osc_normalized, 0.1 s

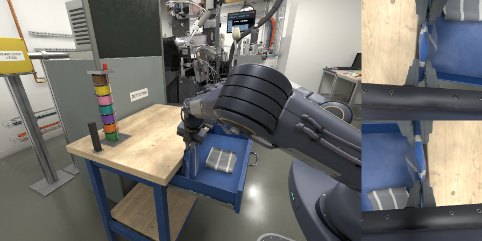R 566 -66 874, 24 18 -96, 97 0 24, 4. L 569 18 871, 24 -31 -92, -97 -1 -25, 10. Base. Camera 313 594 1247, 42 -83 -37, -90 -44 -3

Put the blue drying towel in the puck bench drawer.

[0.005, 0.003, -0.005, -0.050, 0.001, -0.012, 0.97, 0.010, 0.002, -0.023, -0.044, 0.000, -0.012, 0.89, 0.000, 0.000, 0.000]
